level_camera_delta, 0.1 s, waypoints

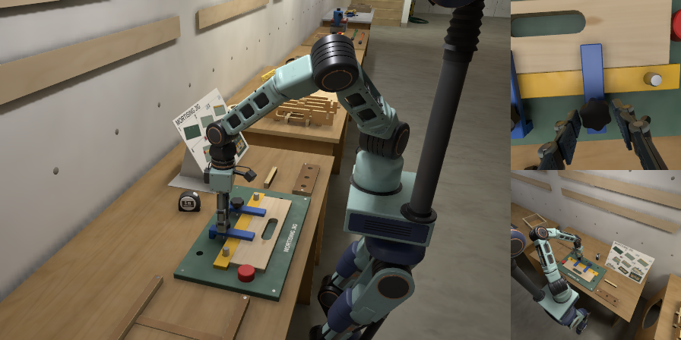R -81 691 988, -1 100 0, -8 0 -100, 47. Base. Camera 1615, 1 47 88, 100 -2 0

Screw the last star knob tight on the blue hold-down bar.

R500500500500499499506 B500500500
